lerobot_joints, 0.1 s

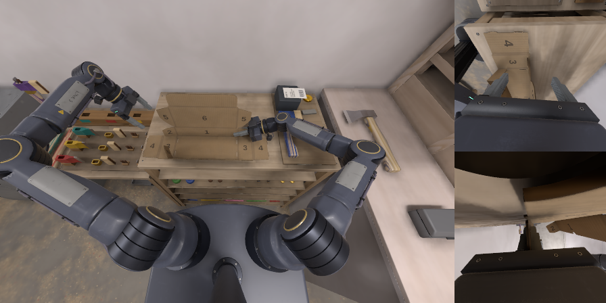R joints 44 82 58 84 -20 46 88, 529 -34 28, 0 92 -40, -100 1 1, 3. L joints 58 54 71 69 135 -85 -92, 527 364 144, 3 -43 -90, 99 -9 8, 92. Torso joints 575. Base. Head 1 60. Camera 41 2 692, 50 1 -87, 2 -100 0
{"right_j1.pos": 43.7, "right_j2.pos": 81.7, "right_j3.pos": 58.4, "right_j4.pos": 83.7, "right_j5.pos": -19.7, "right_j6.pos": 45.6, "right_j7.pos": 88.0, "right_grip.pos": 2, "left_j1.pos": 57.8, "left_j2.pos": 54.5, "left_j3.pos": 71.0, "left_j4.pos": 69.3, "left_j5.pos": 135.0, "left_j6.pos": -85.3, "left_j7.pos": -92.1, "left_grip.pos": 84, "t1.pos": 575.2, "forward.pos": 0.0, "left.pos": 0.0, "turn_left.pos": 0.0, "pan.pos": 0.9, "tilt.pos": 59.8}

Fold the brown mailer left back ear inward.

{"right_j1.pos": 43.6, "right_j2.pos": 81.6, "right_j3.pos": 58.3, "right_j4.pos": 83.8, "right_j5.pos": -19.9, "right_j6.pos": 45.3, "right_j7.pos": 88.0, "right_grip.pos": 0, "left_j1.pos": 68.9, "left_j2.pos": 59.1, "left_j3.pos": 74.2, "left_j4.pos": 76.0, "left_j5.pos": 139.3, "left_j6.pos": -77.1, "left_j7.pos": -92.5, "left_grip.pos": 84, "t1.pos": 575.1, "forward.pos": 0.0, "left.pos": 0.0, "turn_left.pos": 0.0, "pan.pos": 0.9, "tilt.pos": 59.7}
